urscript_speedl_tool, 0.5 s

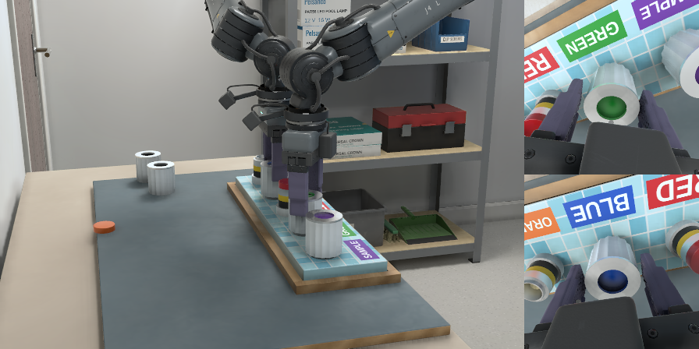R 21 376 1288, 0 100 0, 19 0 -98, 64. L 68 377 1103, 1 100 1, -36 1 -93, 64. Base. Camera 474, 0 29 96, 100 1 0

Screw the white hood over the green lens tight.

speedl(in_tool([0.000, -0.001, -0.001, 0.01, 0.00, -1.97]), a=5) # right
rq_move(126) # right
speedl(in_tool([0.001, 0.000, 0.000, 0.00, 0.00, -0.72]), a=5) # left
rq_move(126) # left
set_base([0.000, 0.000, 0.000])
